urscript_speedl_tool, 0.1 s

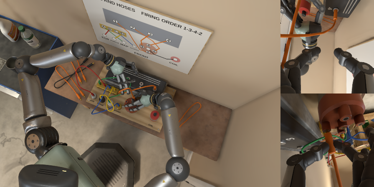R -34 1152 331, -69 68 27, -45 -11 -89, 5, tips 0 -5 139, 23 78 145, 0 18 146, -23 78 145. L -33 985 399, 72 65 -25, 33 -1 94, 25, tips 0 22 145, 23 -108 124, 0 -21 147, -23 -105 127. Base. Camera 1309, 0 96 29, 100 0 0

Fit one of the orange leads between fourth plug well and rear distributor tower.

speedl(in_tool([0.027, -0.006, 0.023, 0.00, 0.00, 0.00]), a=5) # right
rq_move(255) # right
set_thumb([0.000, 0.000, 0.000]) # right
set_index([0.000, 0.000, 0.000]) # right
set_middle([0.000, 0.000, 0.000]) # right
set_ring([0.000, 0.000, 0.000]) # right
speedl(in_tool([0.000, 0.000, 0.000, 0.00, 0.00, 0.00]), a=5) # left
rq_move(204) # left
set_thumb([0.000, 0.000, 0.000]) # left
set_index([0.000, 0.000, 0.000]) # left
set_middle([0.000, 0.000, 0.000]) # left
set_ring([0.000, 0.000, 0.000]) # left
set_base([0.000, 0.000, 0.00])
